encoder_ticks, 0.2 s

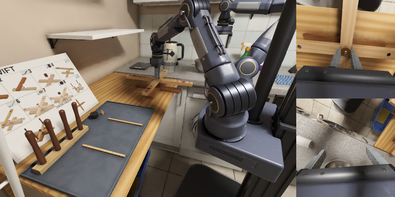R joints -17 -24 -22 106 -29 94 40, 241 -378 256, 0 0 -100, 72 70 0, 110. L joints -45 55 -21 69 0 68 46, 506 -65 92, 0 0 -100, -26 96 0, 25. Torso joints 530. Base. Camera 30 700 401, 52 -72 -46, -81 -58 -1
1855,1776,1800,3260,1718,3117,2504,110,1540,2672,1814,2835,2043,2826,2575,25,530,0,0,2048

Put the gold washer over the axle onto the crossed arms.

1855,1776,1800,3259,1718,3117,2504,110,1541,2676,1815,2837,2044,2821,2576,0,530,0,0,2048
